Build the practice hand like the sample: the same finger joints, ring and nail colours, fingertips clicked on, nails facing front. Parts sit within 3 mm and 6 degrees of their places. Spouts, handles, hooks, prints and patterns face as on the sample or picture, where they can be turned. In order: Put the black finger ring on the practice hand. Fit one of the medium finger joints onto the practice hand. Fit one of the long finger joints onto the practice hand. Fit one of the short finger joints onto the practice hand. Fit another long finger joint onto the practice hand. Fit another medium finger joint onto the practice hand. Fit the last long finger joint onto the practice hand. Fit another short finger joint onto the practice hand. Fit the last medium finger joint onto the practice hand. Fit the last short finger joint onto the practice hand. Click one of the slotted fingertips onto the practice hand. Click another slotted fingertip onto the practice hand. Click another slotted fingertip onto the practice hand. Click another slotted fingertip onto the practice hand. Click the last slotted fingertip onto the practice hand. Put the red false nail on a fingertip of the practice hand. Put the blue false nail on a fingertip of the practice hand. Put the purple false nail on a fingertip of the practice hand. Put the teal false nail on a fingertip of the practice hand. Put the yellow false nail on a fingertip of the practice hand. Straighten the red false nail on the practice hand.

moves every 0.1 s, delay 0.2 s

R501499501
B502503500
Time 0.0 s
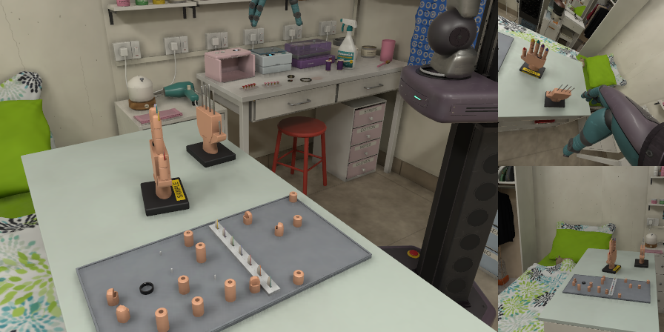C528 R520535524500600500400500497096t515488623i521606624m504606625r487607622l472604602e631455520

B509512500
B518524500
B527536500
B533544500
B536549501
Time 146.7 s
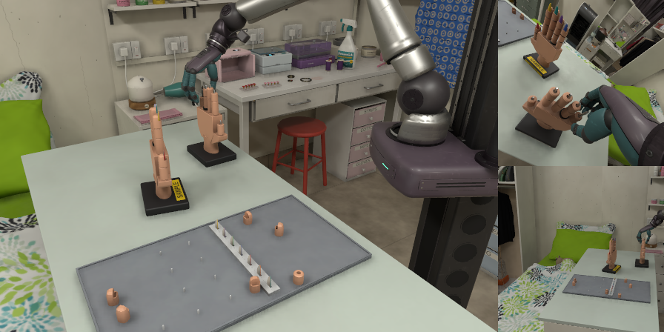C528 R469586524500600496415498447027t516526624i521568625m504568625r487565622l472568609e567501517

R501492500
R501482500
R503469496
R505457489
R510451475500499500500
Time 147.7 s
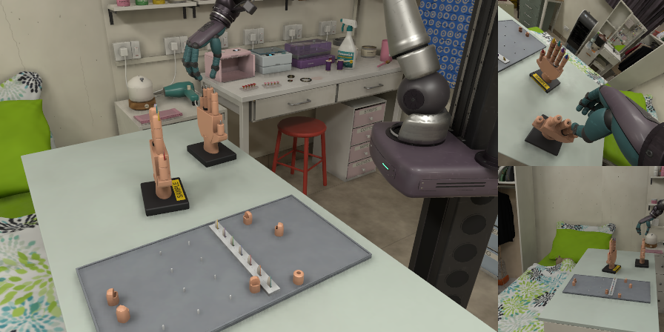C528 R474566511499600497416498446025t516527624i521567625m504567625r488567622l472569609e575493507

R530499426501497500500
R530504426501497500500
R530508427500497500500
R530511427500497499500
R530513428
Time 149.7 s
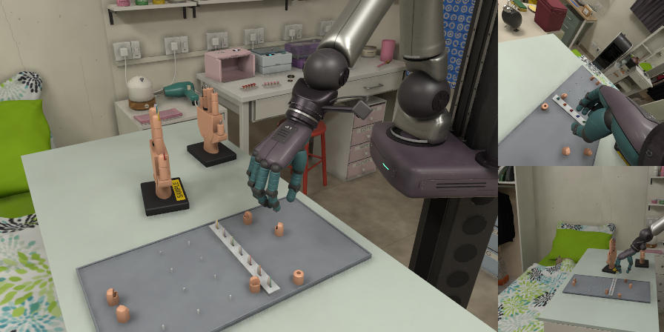C528 R518596395501600500425500434025t516527624i521567625m504567625r488567622l472569609e582487465

R513541474
R507532486
R504522494
hold
hold
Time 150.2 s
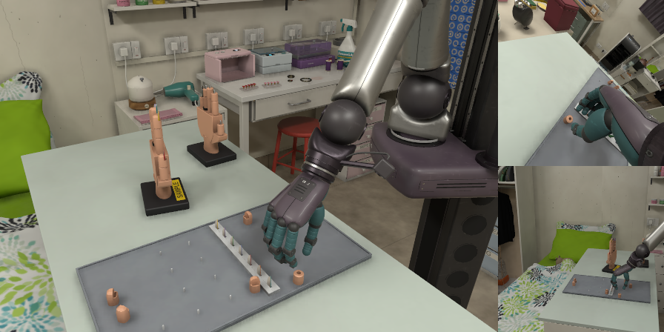C528 R523612383501600500426501433025t516527624i521567625m504567625r488567622l472569609e580493445

R501501501
hold
hold
hold
hold
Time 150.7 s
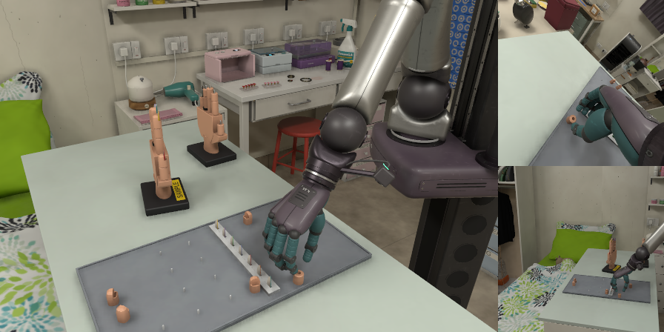C528 R523614383501600500426500433025t516527624i521567625m504567625r488567622l472569609e581494444

R501499502
hold
R500499502
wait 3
R501499501
hold
hold
R501503501
R501507501
R501512501
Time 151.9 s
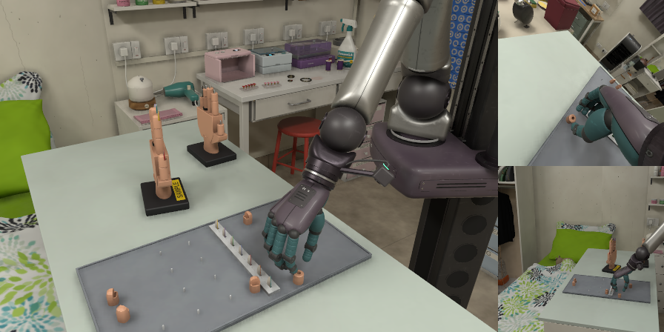C528 R523614383501600500426500433025t516527624i521567625m504567625r488567622l472569609e580494444

R500514501t499505500i500495500m500495500r500495500l500495500
R500514501
R501512501i500495500m500495500r500495500l500495500
R501508501t500504500i500495500m500495500r500495500l501495500
Rt500504500i500495500m500495500r500495500l501495500
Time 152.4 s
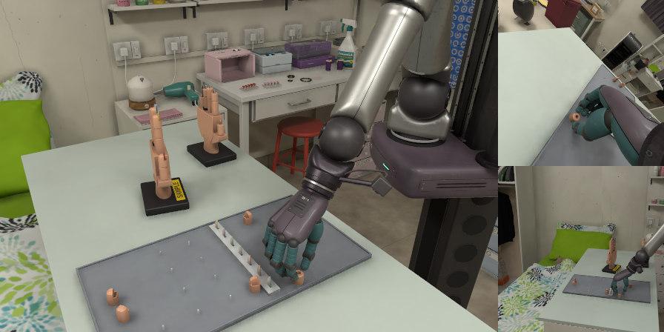C528 R523619383501600500426500433016t515531624i521562625m504562625r488563622l472564609e580496439

Rt500499500i500499500m500495500r500495500l500495500
Rm500495500r500494500l500495500
Rm500495500r500494500l500495500
R500500501m500495500r500494500l500495500
Rt501504499i500497499m501500499r500497500l500497500
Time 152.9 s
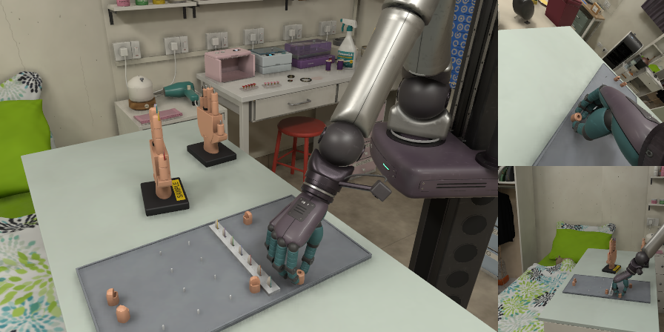C528 R523620383501600500426500433013t514531625i521561626m504556625r487555622l472557609e580497438

Rt501509498i500495499m501500499l500499500
R501495501t501507499i500496499
R501487501
R499475506m500499499
R496462514i500495498m500498499
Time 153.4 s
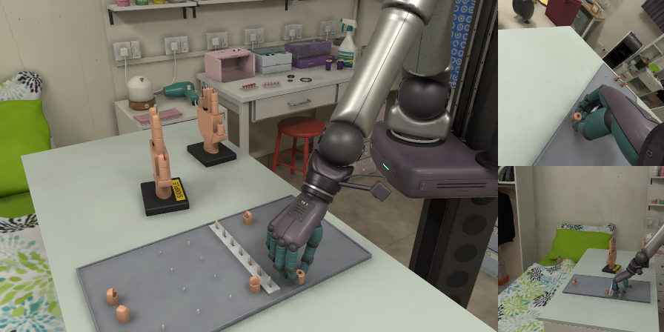C528 R523619383501600500426500433010t515532624i521560626m504554625r487551622l472554609e580496439

R490453527500501500500t501507498i500494498
R484448542
R479449554500502500500t501509498m500498500l500499500e507480568
R477453563500502500500t501508498i499493498e516483561
R476457566500502500500t501509498e523487550
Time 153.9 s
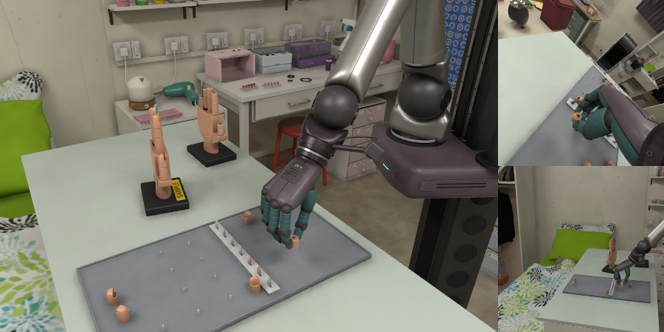C528 R519604392501600500425500434009t515533624i521560626m504553624r487551622l472554609e579490455

R475462569500502500500t501508498m500499500
R473464570500502500500
R473466572500502500500
R472468573500503500500
R472470574
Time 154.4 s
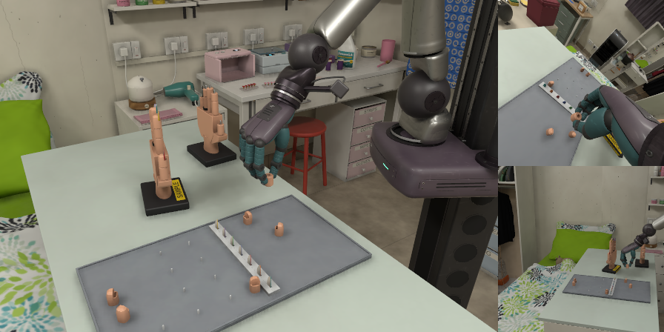C528 R509588419501600500423500436008t515533624i521560626m504553625r487551622l472553609e587484477

R472473574500503500500
R472474575
R472476575500503500500
R472477576
R472478576500503500500
